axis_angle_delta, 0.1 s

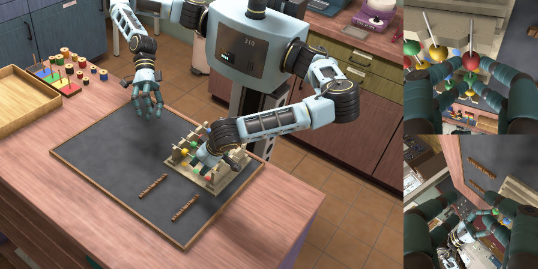R 482 -75 170, 55 62 -56, -71 0 -70, 33, tips 19 -25 131, 19 24 131, -19 24 131, -19 -24 131. L 466 130 89, -24 -39 -89, 97 0 -26, 19, tips 19 18 131, 19 -18 131, -19 -10 128, -19 10 129. Base. Camera 1174 576 949, -62 -41 -67, -61 79 8

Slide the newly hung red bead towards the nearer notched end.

right position: 0.0 0.0 0.0; gripper: 3.3; thumb: 0.0 0.0 0.0; index: 0.0 0.0 0.0; middle: 0.0 0.0 0.0; ring: 0.0 0.0 0.0
left position: 0.0 0.3 -0.1; rotation: 0.79 0.31 -0.53 0.1; gripper: 0.4; thumb: 0.0 -0.5 -0.1; index: 0.0 0.7 -0.2; middle: 0.0 0.0 0.0; ring: 0.0 0.0 0.0
